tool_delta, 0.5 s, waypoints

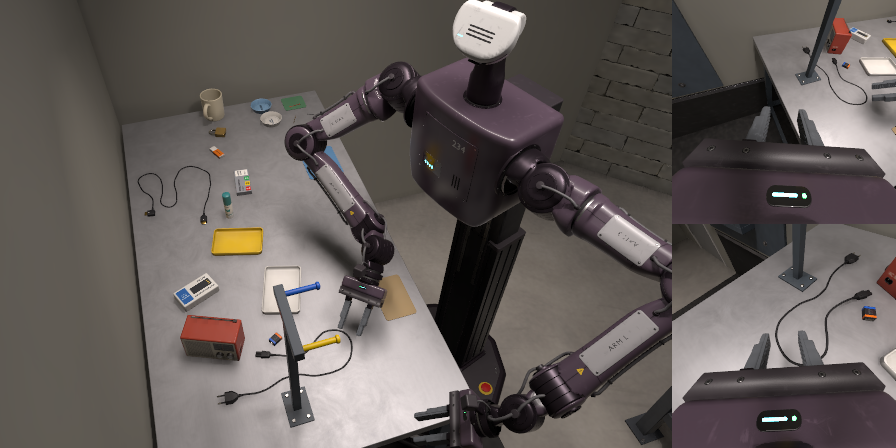R 45 1232 778, -33 60 -73, -91 1 42, 40. L 178 1113 468, -81 58 10, 12 0 99, 39. Base. Camera 2103, 0 74 68, 100 -1 0

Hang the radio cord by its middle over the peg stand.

R490483498505502495500 L500495496501500500500 B500500500
